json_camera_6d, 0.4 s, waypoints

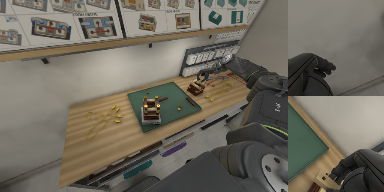R 416 -115 707, 0 72 69, -53 -59 61, 11, tips 12 27 104, 19 50 105, 5 51 104, -8 34 48, -18 34 43. L -618 247 260, 0 72 69, 64 53 -55, 81, tips 13 10 103, 18 -89 104, 3 -90 105, -11 -90 102, -24 -88 86. Base. Head -25 44. Camera 562, 0 -72 -70
{"right": {"position": [0.416, -0.115, 0.707], "rotation": [-0.849, 0.367, -0.380, -0.528, -0.588, 0.612], "gripper": 0.011, "thumb": [0.012, 0.027, 0.104], "index": [0.019, 0.050, 0.105], "middle": [0.005, 0.051, 0.104], "ring": [-0.008, 0.034, 0.048], "little": [-0.018, 0.034, 0.043]}, "left": {"position": [-0.618, 0.247, 0.260], "rotation": [0.768, -0.443, 0.462, 0.640, 0.535, -0.551], "gripper": 0.081, "thumb": [0.013, 0.010, 0.103], "index": [0.018, -0.089, 0.104], "middle": [0.003, -0.090, 0.105], "ring": [-0.011, -0.090, 0.102], "little": [-0.024, -0.088, 0.086]}, "base": [0.000, 0.000, 0.000], "head": [-0.436, 0.767]}

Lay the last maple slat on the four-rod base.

{"right": {"position": [0.414, -0.116, 0.706], "rotation": [-0.849, 0.370, -0.378, -0.529, -0.588, 0.612], "gripper": 0.000, "thumb": [0.015, 0.044, 0.097], "index": [0.018, 0.041, 0.102], "middle": [0.005, 0.045, 0.101], "ring": [-0.008, 0.034, 0.047], "little": [-0.018, 0.034, 0.043]}, "left": {"position": [-0.621, 0.249, 0.260], "rotation": [0.768, -0.445, 0.461, 0.641, 0.535, -0.551], "gripper": 0.081, "thumb": [0.013, 0.010, 0.103], "index": [0.018, -0.089, 0.104], "middle": [0.003, -0.090, 0.105], "ring": [-0.011, -0.090, 0.102], "little": [-0.024, -0.088, 0.086]}, "base": [0.000, -0.039, 0.000], "head": [-0.435, 0.766]}
